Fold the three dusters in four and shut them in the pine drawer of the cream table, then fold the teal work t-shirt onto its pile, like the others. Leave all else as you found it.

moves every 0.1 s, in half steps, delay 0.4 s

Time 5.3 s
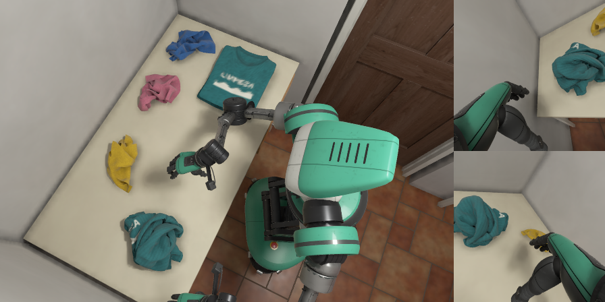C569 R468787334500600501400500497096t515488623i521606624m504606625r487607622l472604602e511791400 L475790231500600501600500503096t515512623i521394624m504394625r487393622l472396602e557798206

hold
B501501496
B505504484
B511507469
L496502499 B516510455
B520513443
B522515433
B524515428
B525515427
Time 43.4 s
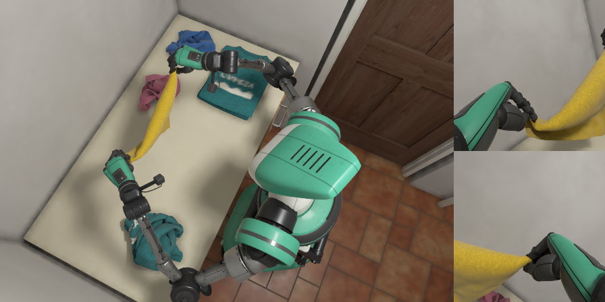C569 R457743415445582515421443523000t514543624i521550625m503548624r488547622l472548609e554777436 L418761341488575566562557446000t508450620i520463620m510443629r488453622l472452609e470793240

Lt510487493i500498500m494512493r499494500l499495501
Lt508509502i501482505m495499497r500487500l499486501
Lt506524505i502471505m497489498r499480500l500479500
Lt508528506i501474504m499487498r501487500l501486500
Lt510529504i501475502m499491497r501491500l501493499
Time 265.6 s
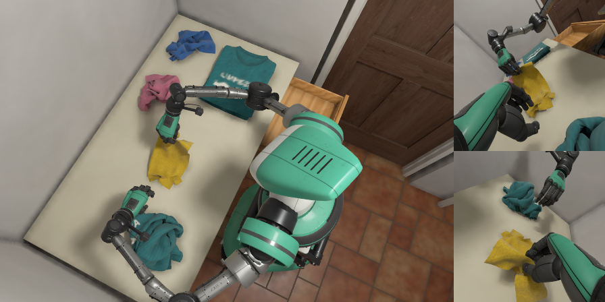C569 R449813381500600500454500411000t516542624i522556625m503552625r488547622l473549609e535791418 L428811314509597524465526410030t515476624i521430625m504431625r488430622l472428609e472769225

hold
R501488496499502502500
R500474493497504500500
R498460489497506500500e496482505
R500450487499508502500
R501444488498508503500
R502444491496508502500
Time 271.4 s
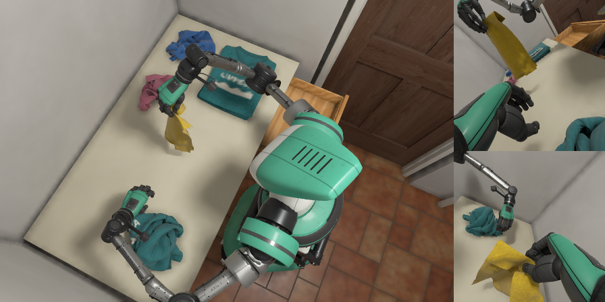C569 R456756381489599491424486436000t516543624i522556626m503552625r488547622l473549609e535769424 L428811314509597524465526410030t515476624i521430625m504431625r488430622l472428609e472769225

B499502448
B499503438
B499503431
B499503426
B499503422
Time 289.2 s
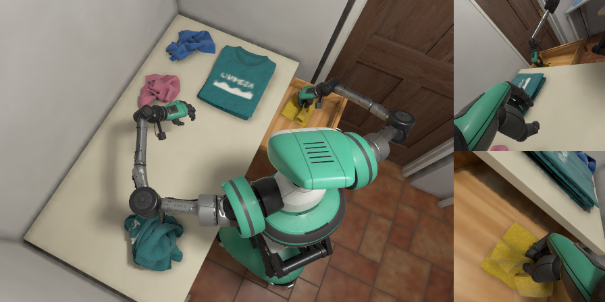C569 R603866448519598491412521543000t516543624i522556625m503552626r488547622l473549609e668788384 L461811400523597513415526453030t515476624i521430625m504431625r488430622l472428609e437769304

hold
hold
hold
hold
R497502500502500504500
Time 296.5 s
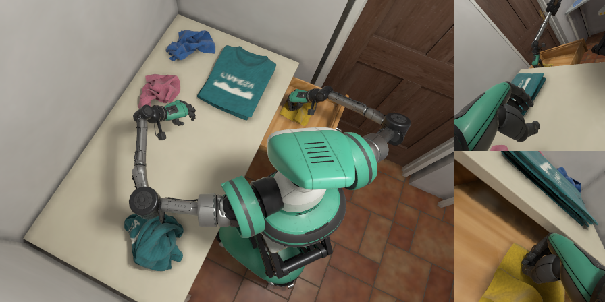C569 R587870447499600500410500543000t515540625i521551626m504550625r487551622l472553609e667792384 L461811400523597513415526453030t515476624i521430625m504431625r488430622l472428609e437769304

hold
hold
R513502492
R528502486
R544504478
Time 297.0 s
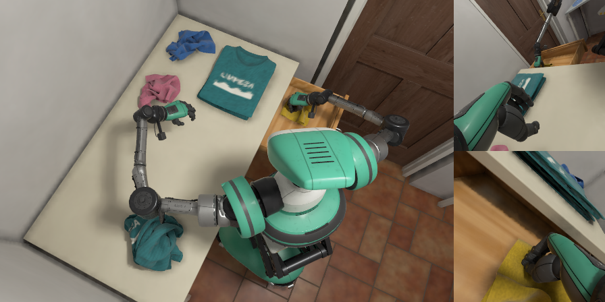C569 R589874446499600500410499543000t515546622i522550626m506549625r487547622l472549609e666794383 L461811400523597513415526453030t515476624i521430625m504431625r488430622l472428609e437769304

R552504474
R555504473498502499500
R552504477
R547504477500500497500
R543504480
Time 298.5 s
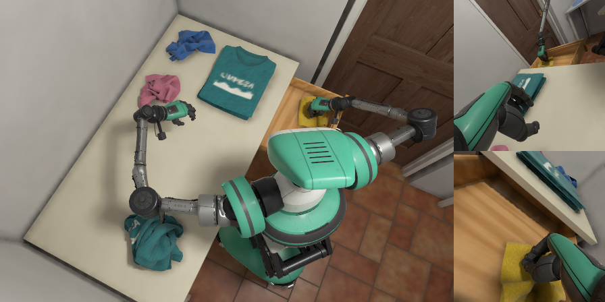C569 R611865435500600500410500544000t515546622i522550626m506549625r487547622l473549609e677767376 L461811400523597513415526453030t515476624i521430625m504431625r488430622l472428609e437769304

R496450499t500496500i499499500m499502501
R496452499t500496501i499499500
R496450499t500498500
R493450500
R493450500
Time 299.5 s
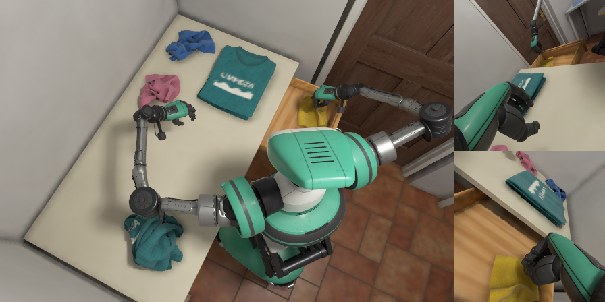C569 R609838434500600500410500544000t513542622i522551626m503551626r487550622l473553609e677748371 L461811400523597512415526453030t515476624i521430625m504431625r488430622l472428609e437769304

R482448501
R480450503i500499499
R485458504t501502500i499498499
R489468502
R494482501
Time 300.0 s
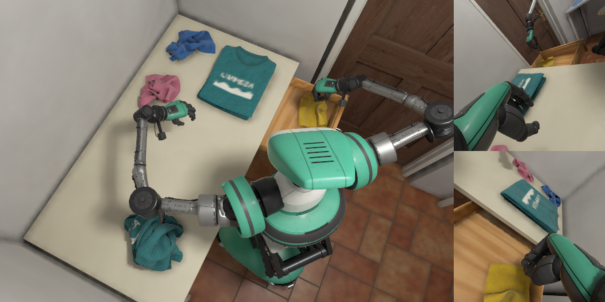C569 R606824434500600500410500544000t513541622i522550626m504550625r487550622l473553609e677742367 L461811400523597512415526453030t515476624i521430625m504431625r488430622l472428609e437769304

R497494500
hold
hold
R507512508500496500500
R512528517498490499500
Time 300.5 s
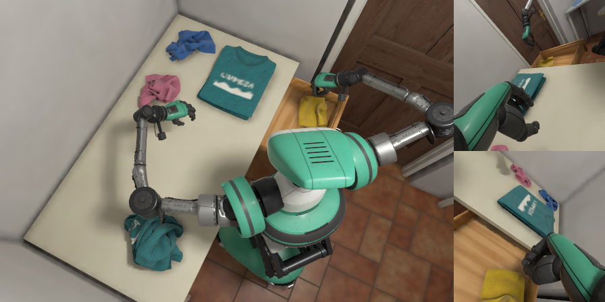C569 R602816435501600500410500544000t513542623i521551625m504550625r487550622l473553609e676740367 L461811400523597513415526453030t515476624i521430625m504431625r488430622l472428609e437769304

R520544527498484496500
R523556532499478494500
R523562532501476496500
R520564530500476497500
R518564526499478494500
R516566522499478494500
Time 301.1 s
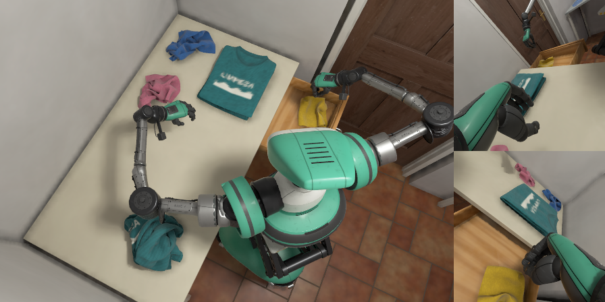C569 R604820437501600499408501539000t513542623i521551625m504550625r487550622l473553609e677747370 L461811400523597513415526453030t515476624i521430625m504431625r488430622l472428609e437769304

R512564517501476496500
R509566512501476496500
R504566508501482496500
R502566504500486497500
R502566501500492497500t502502500
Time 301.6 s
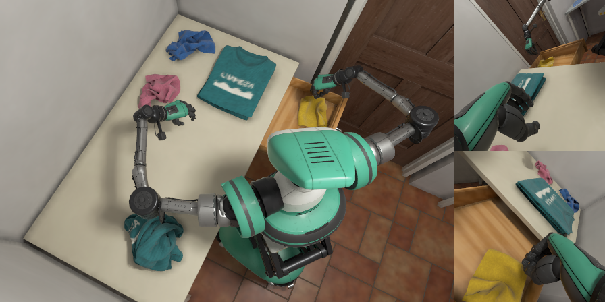C569 R610838446506600499402506517000t513542623i521551625m504550625r487550622l473553609e676769378 L461811400523597513415526453030t515476624i521430625m504431625r488430622l472428609e437769304

R501568498
R501570498i499497499
R500568500
R500556500i500498499
R500540500i500496499m500498500r500496500l500497500
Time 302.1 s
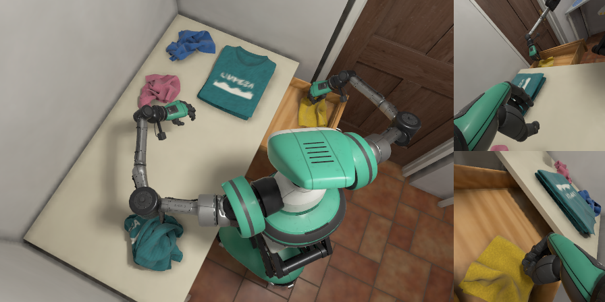C569 R612856448508600499400508502000t514542623i521551625m504550625r487550622l473553609e671786381 L461811400523597513415526453030t515476624i521430625m504431625r488430622l472428609e437769304

R500522500t503515495i499489496m501494498l500496500
Rt505527487i498482492m501491495
Rt506533482i497479489m501490494
Ri497479489m501490494
hold
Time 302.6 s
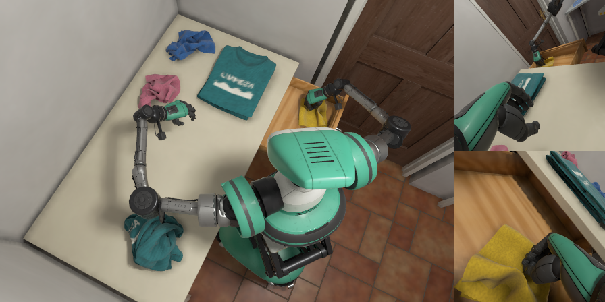C569 R612872448509600499400509502000t514542623i521551626m504550625r487548621l472552609e667795381 L461811400523597513415526453030t515476624i521430625m504431625r488430622l472428609e437769304

Ri497481490
R500500500
R500504500i497482491
R500506500
R500508500
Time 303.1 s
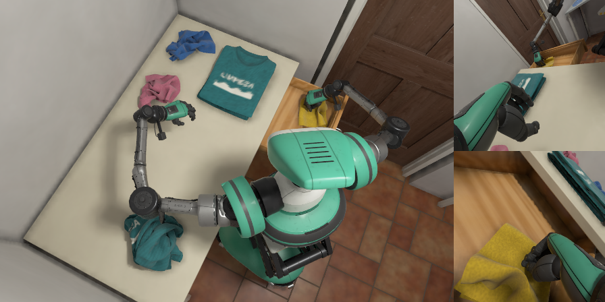C569 R612873448509600499400509502000t513549621i522547624m502549625r487546622l473549609e667795381 L461811400523597513415526453030t515476624i521430625m504431625r488430622l472428609e437769304

R500500500t507527484i497481490m503489495
R503498500
hold
hold
Rm500488493
hold
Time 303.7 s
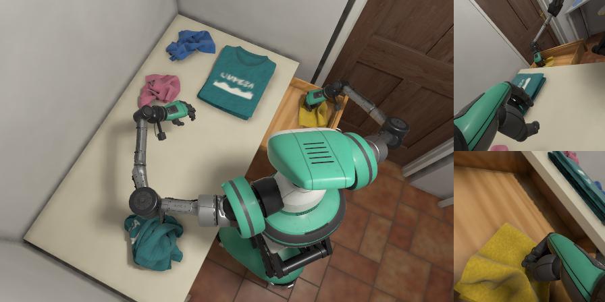C569 R612874448509600500400509502000t512549621i521547624m502548625r487546622l473549609e666796381 L461811400523597513415526453030t515476624i521430625m504431625r488430622l472428609e437769304

hold
hold
R500500500m502488494
hold
Rt507527484
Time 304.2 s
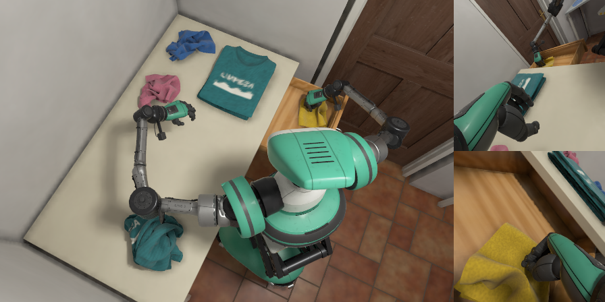C569 R612874448509600499400509502000t513549621i522546624m503549625r487546622l473549609e667795381 L461811400523597513415526453030t515476624i521430625m504431625r488430622l472428609e437769304

Rt507527484i497481490
hold
Rt507527484i497481490
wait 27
R503502500t506519490i498489495m502494497r500506501l498505501
R506502499t503491501i501511502m500512501r499517502l496518503
R507500500t502467504i499533502m500531501r500535501l498528502
R507502500t501461504i498536501m501534500r500534500l501528499
R508504499t501467502i498527499m502525499r502524497l502518498
R507504498t500477499i497524497m503521498r502515496l502511498
R507504498t500483498i497519497m502516498
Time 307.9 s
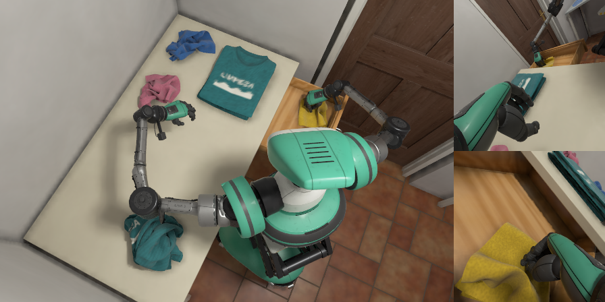C569 R613874448509600500400509502000t514548621i524551625m503554625r487557623l469562612e667795381 L461811400523597513415526453030t515476624i521430625m504431625r488430622l472428609e437769304

R506504499i497514497m502512499l501502499
R506502499i499505499m501508500r499500501l501501500
R506500499t500511501i501490502m499498502r499491502l500497500
R507502498t501527499i502480502m499491502r499490502
R507502498t502539494i501475500m499486500
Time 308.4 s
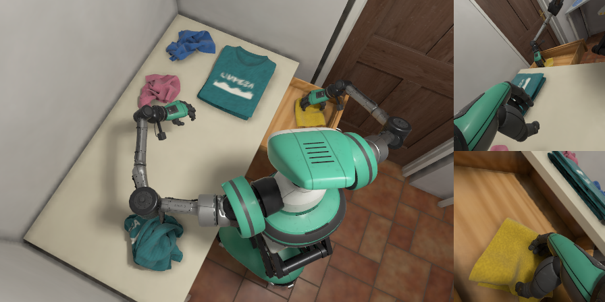C569 R615873448509600500400509502071t515505624i519593623m505590623r489592619l472588610e668794381 L461811400523597512415526453030t515476624i521430625m504431625r488430622l472428609e437769304

R508502499t502532492i500480498m500486499r500495500l500497499
R508502499t501515496i500487498m500487499r500491500l500492500
R507502500t500499502i500495500m500491500r500487500l500488500
R507500500t499491504m500494501r500488500l500489500
R506500499t499490504i500501501r500491500l500492500
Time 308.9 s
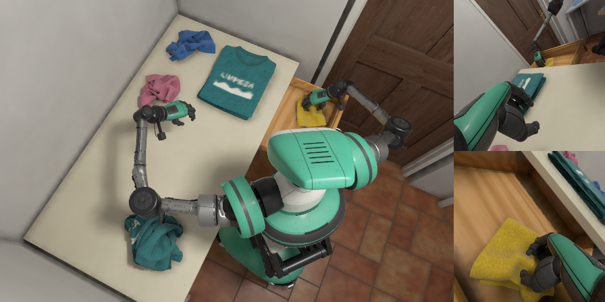C569 R616873448508600500400508502027t516535621i520572624m504582624r488583622l472584610e668794380 L461811400523597513415526453030t515476624i521430625m504431625r488430622l472428609e437769304

R508500499t499492503i501501501m500498501l500495500
R508502499t499494502i501502501r500497500l500497500
R507502500r500498500l500497500
R507502500t500497501i500501501r500498500
R508500499r500498500
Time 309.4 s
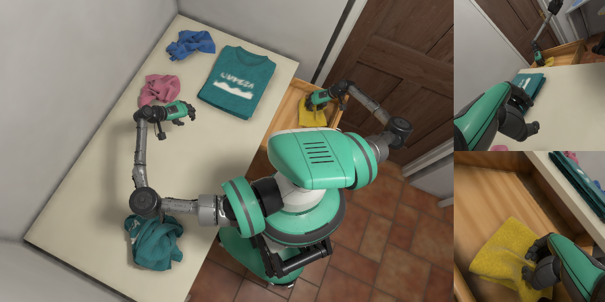C569 R618873448509600499400509502017t516536621i520564624m504570624r488568622l472570609e668793380 L461811400523597513415526453030t515476624i521430625m504431625r488430622l472428609e437769304

R508502499t500498501
R507502500m500499500l500499500
R507502500r500499500
R508502499l500499500
R506502499r500499500
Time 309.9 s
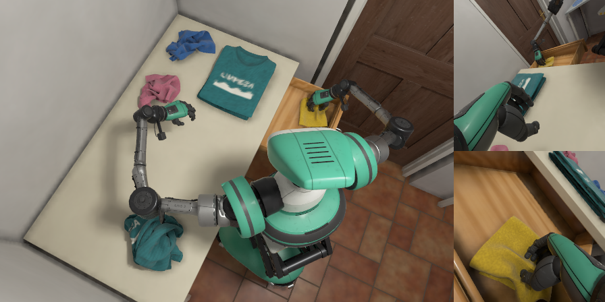C569 R620873448509600500400509502024t515529624i521566625m504570625r488564622l472566609e669793380 L461811400523597513415526453030t515476624i521430625m504431625r488430622l472428609e437769304

R503502500r500499500
hold
hold
hold
R498502499500504500500t500498500i500501500r500502500l500502500
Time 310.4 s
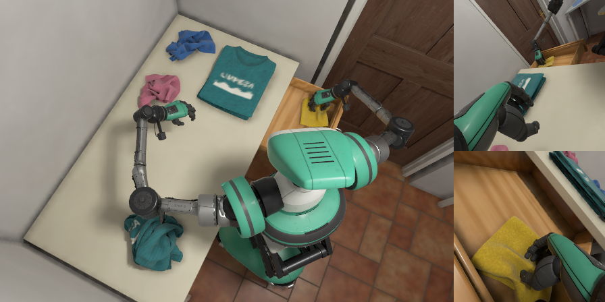C569 R621873448509600500400509502024t515528624i521566625m504569625r488563622l473564609e669792379 L461811400523597513415526453030t515476624i521430625m504431625r488430622l472428609e437769304

R497502498500510500500t500497500i500502500r500505500l500505500
R495502496500514500500t500496500i500503500r500507500l500507500
R492500497500516500500t500497500m500501501
R491500496502518501500t500498500i500504501
R491502496502518501500m499501501
R492502497500518500500i500503501
R492502497500518500500
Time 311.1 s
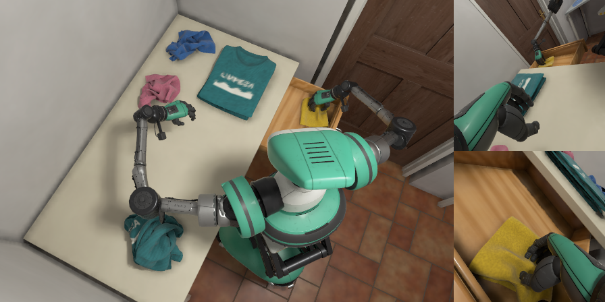C569 R621873448509600499401509509027t515525624i521567625m504569625r488568622l473570609e670791379 L461811400523597513415526453030t515476624i521430625m504431625r488430622l472428609e437769304

R492502497499518502500
R492502497499518502500i500504500m500501500
R492502497502518501500
R491502496502518501500m500502500
R492500497500514500500
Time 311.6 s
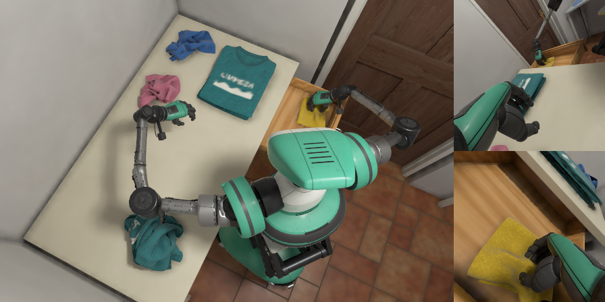C569 R619873447508600498404508526029t515524624i521568625m504569625r488570622l473572609e672788377 L461811400523597513415526453030t515476624i521430625m504431625r488430622l472428609e437769304

R494500498500508500500i501502501
R498502499500504500500i501503501
R500502500t501505499i500499500m501499500r500496500l500496500
Rt501510498i500496499m500497499
Rt501511498i500495499r500496500
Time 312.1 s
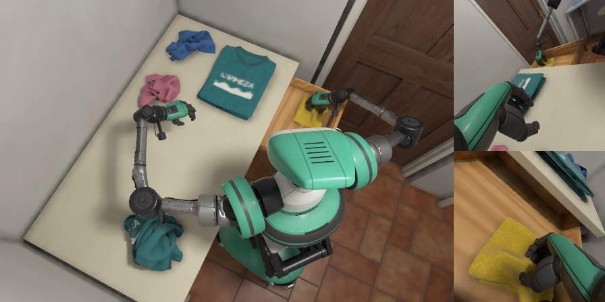C569 R617873446507600497408507540031t515524624i521570625m504570625r488570622l473572609e674785377 L461811400523597513415526453030t515476624i521430625m504431625r488430622l472428609e437769304

Rt500506499m500498500l500498500
R500496500t500501500i500499500r500498500l500498500
R500484500500502500500t500498501r500498500l500498500
R500466500t500497501m500499500r500498500l500498500
R500446500500504503500t500497501
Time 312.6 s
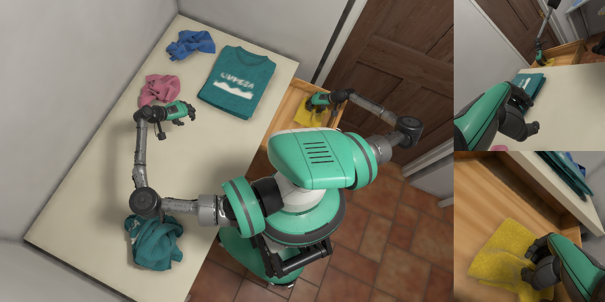C569 R616874446507600497409507541020t516532623i521567625m504568624r488566622l473568609e674785377 L461811400523597513415526453030t515476624i521430625m504431625r488430622l472428609e437769304

R498430499500504503500t499492501i500503501m500502501r500506500l500506500
R497424500500504503500
R494440501
R497470500m500501500
hold
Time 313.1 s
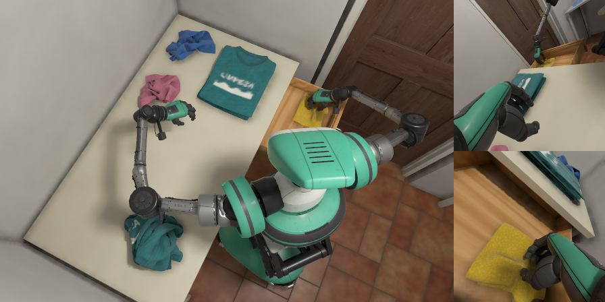C569 R616865446506600498410506543021t516531624i521567625m504567625r488563622l473565609e676778377 L461811400523597512415526453030t515476624i521430625m504431625r488430622l472428609e437769304

hold
R498482499502504501500t500499500m500501500r500501500l500501500
R496460499502508501500t500495500i500505500m500505500r500505500l500505500
R491436498500512503500
R485422496502516504500
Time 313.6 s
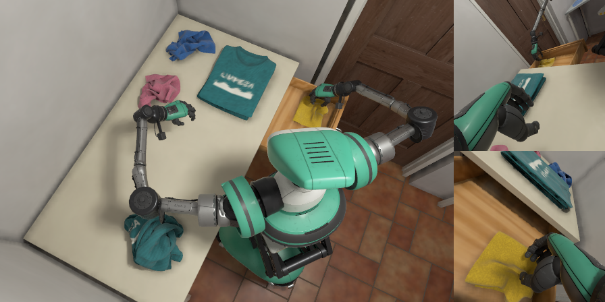C569 R616855446505600498410505544029t515525624i521569626m504569626r488569622l473572609e677767377 L461811400523597512415526453030t515476624i521430625m504431625r488430622l472428609e437769304

R480416497504518505500
R477418498502518507500
R474420495502518507500
R469422494505520506500
R465424494507520508500e469418482
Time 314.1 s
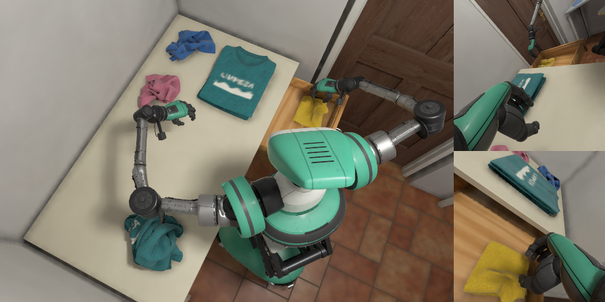C569 R613841446502600499415502553039t514520624i521574626m504574626r488574622l473576609e676754376 L461811400523597512415526453030t515476624i521430625m504431625r488430622l472428609e437769304

R459426492508520509500
R453430490508522509500
R450432490507520508500
R454446491505516506500
R466462492505512506500
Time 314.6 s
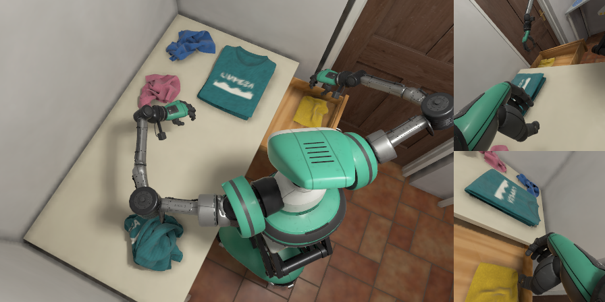C569 R605820445496600504426494567039t514520624i521574626m504574626r488574622l473576609e671733371 L461811400523597512415526453030t515476624i521430625m504431625r488430622l472428609e437770304

R481480496
R494492501500502503500
hold
R503500500
hold
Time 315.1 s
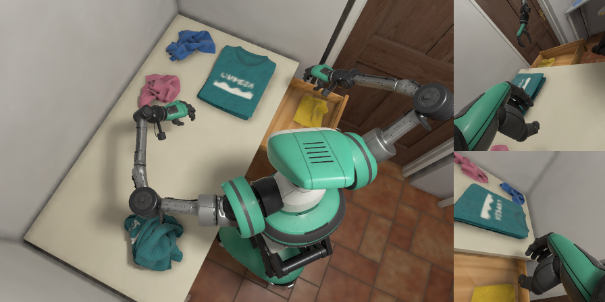C569 R593806442492599511437486577039t514520624i521574626m504574626r488574622l473576609e654711366 L461811400523597513415526453030t515476624i521430625m504431625r488430622l472428609e437770304

B500500506
B500499517
B501499530
R500500500 B501498542
B501498552
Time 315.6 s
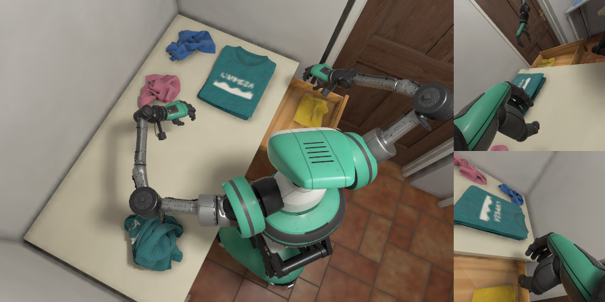C569 R593806442491599511438486577039t514520624i521574626m504574626r488574622l473576609e653710366 L461811400523597513415526453030t515476624i521430625m504431625r488430622l472428609e437770304

B502498561
B502498569
B502497575
B502497578
B502497579
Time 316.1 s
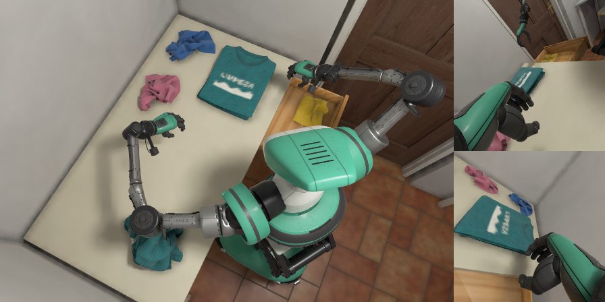C569 R574806446489599509427486567039t514520624i521574626m504574626r488574622l473576609e646710377 L449811384520597516423526442030t515476624i521430625m504431625r488430622l472428609e439770288

B502497577
B502497574
B502497569
B501497562
B501498553
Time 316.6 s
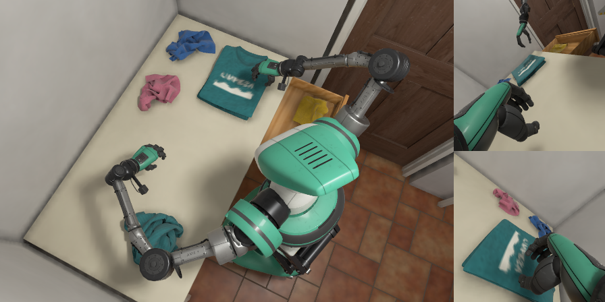C569 R536806444487599506411486544039t514520624i521574626m504574626r488574622l473576609e625710397 L433811350515597521442526422030t515476624i521430625m504431625r488430622l472428609e450770256

B501499542
B501499531
B500499518
hold
hold
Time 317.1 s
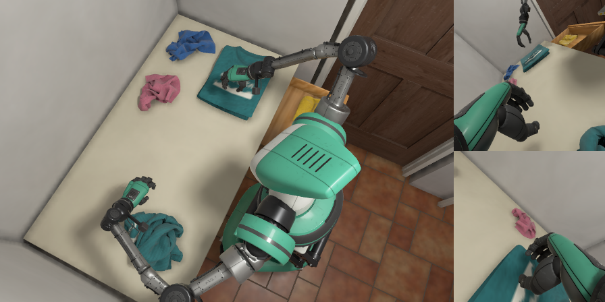C569 R509806436486599503404486525039t514520624i521574626m504574626r488574622l473576609e603710410 L428811322511597524460526412030t515476624i521430625m504431625r488430622l472428609e467770231

hold
hold
hold
hold
R499496504
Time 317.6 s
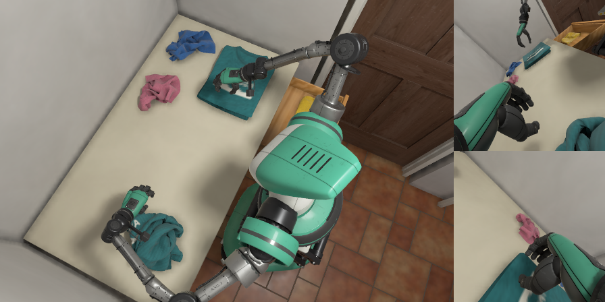C569 R502806432486599502403486519039t514520624i521574626m504574626r488574622l473576609e596710412 L428811314509597524465526410030t515476624i521430625m504431625r488430622l472428609e472770225

R497494510500500503500
R497490518499500504500
R495488524500500507500
R493486530500500507500e531536526
R494486535500502507500e533544530
R492486541501502508500e536554532
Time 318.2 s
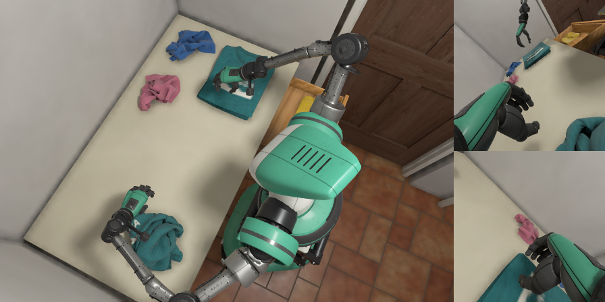C569 R501805434485599503403485519039t514520624i521574626m504574626r488574622l473576609e598711413 L428811314509597524465526410030t515476624i521430625m504431625r488430622l472428609e472770226

R491488546501504508500e534564535
R490492550500504510500e532574537
R489496552500504510500e528580536
R486504552500506507500e517588538
R481510553500506507500e508596536
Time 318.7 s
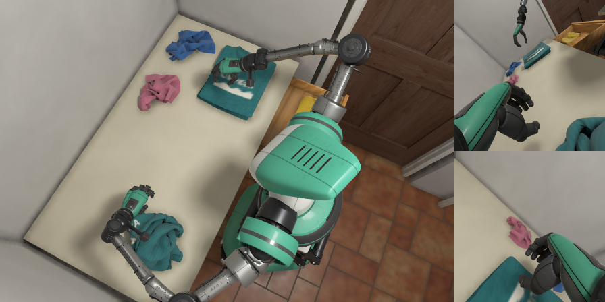C569 R499801443478598503405478520039t514520624i521574626m504574626r488574622l473576609e606722420 L428811314509597524465526410030t515476624i521430625m504431625r488430622l472428609e472770226

R475518551500506507500e498600533
R469526544499508504500e484606531
R461530538499508502500e471606528
R452534531499508502500e455602524
R444538521497508500500e445600517
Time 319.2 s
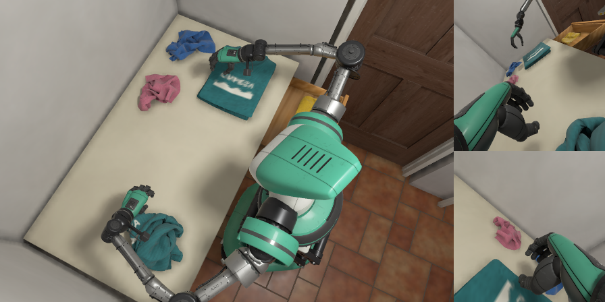C569 R495802457471596503408471525039t514520624i521574626m504574626r488574622l473576609e612745430 L428811314509597524465526410030t515476624i521430625m504431625r488430622l472428609e472769226

R434534508498506499500e432592511
R428536499498506496500
R423530490498506496500
R420528480499504494500
R418520469500502493500
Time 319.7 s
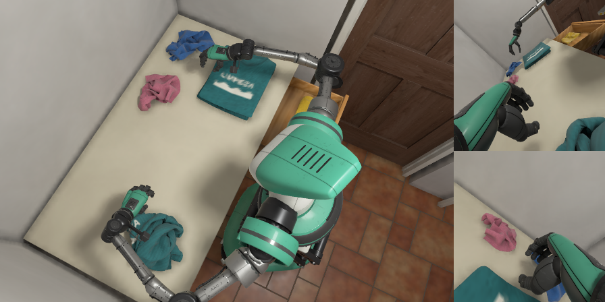C569 R484809465469595503410470531039t514520624i521574626m504574626r488574622l473576609e603773437 L428811314509597524465526410030t515476624i521430625m504431625r488430622l472428609e472770226

R419514462502502494500e410542483
R424508458502502494500e414536478
R429502455503502492500e418526476
R435496454505502494500e425516477
R444494455505500494500e435510477
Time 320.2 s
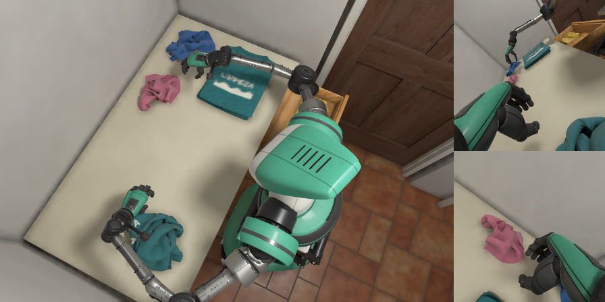C569 R464818462475597501410476535039t514520624i521574626m504574626r488574622l473576609e580791436 L428811314509597524465526410030t515476624i521430625m504431625r488430622l472428609e472770226

R453492460504500495500e445506477
R462492464504500495500e456502479
R470492470e465500484
R478494479503500500500e477500488
R488496489503500500500e486500492
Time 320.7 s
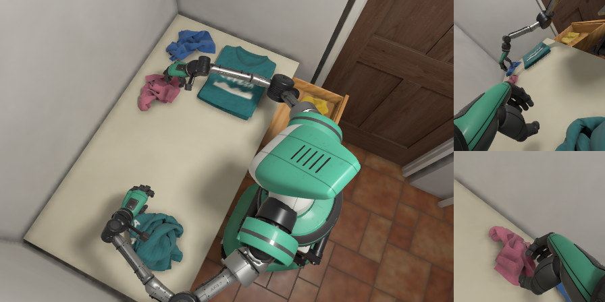C569 R445819450481598504409481536039t514520624i521574626m504574626r488574622l473576609e559797430 L428811314509597524465526410030t515476624i521430625m504431625r488430622l472428609e472770226

hold
R500500497
hold
hold
hold
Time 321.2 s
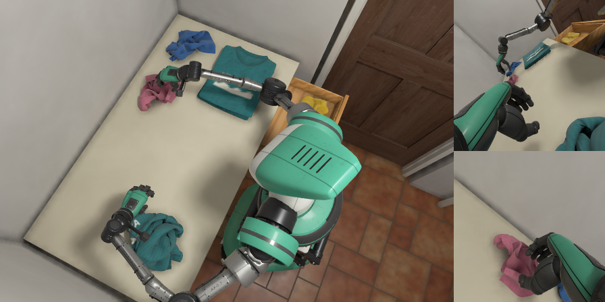C569 R438817444484598506408483535039t514520624i521574626m504574626r488574622l473576609e550797426 L428811314509597524465526410030t515476624i521430625m504431625r488430622l472428609e472769226

hold
hold
R500498500
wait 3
R497510500498498499500t501503500i500498500m500499500r500497500l500498500
R494524501498496496500t501510499i500494499m500497499
R490540503498496493500t501504500i500497500m500499500
R488550503498494493500t501510498i500494499m500496499
R489556502498494493500t500496500i500501500m500499500
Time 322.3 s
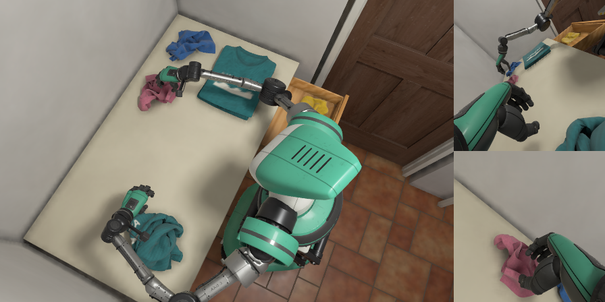C569 R438817443484598506408483535039t514520624i521574626m504574626r488574622l473576609e550797426 L428811314509597524465526410030t515476624i521430625m504431625r488430622l472428609e472769226

R493556502498496493500t499495501i500502500
R496556502499498494500
R499554502499500494500
R500544500t500499500
R500532500
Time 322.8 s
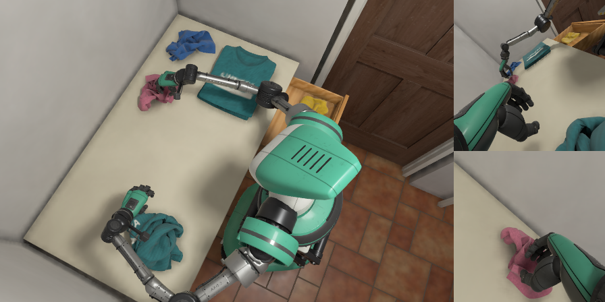C569 R435830444490599503406489531028t516527623i521569625m504571625r488571622l473575609e547799424 L428811314509597524465526410030t515476624i521430625m504431625r488430622l472428609e472769226

R500516500500500500500
R500506500
hold
hold
Rt500503500i500498500m500498500r500496500l500498500
